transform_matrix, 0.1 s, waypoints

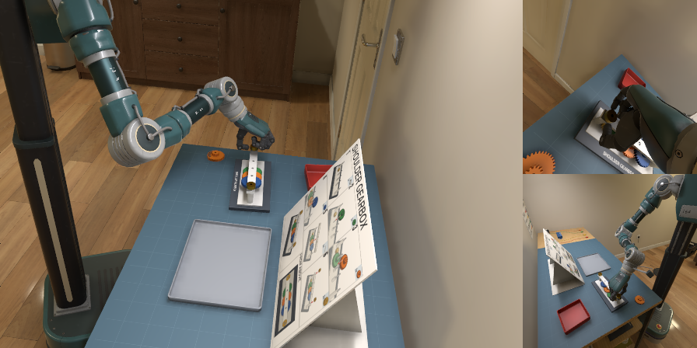R 499 -151 61, 0 -1 -100, 97 -23 0, 18, tips 16 24 107, 17 70 108, 7 44 71, -10 40 61, -21 39 56. Base. Camera 85 -1275 801, 30 77 -57, 94 -32 7
matrix: 0.228 0.974 -0.004 0.499 0.974 -0.228 -0.007 -0.151 -0.008 -0.002 -1.000 0.061; gripper: 0.018; thumb: 0.016 0.024 0.107; index: 0.017 0.070 0.108; middle: 0.007 0.044 0.071; ring: -0.010 0.040 0.061; little: -0.021 0.039 0.056
base: 0.000 0.000 0.000

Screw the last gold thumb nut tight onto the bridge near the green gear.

matrix: -0.568 0.823 -0.005 0.502 0.823 0.568 0.000 -0.150 0.003 -0.004 -1.000 0.061; gripper: 0.019; thumb: 0.016 0.023 0.107; index: 0.016 0.071 0.107; middle: 0.007 0.044 0.073; ring: -0.010 0.040 0.065; little: -0.021 0.039 0.058
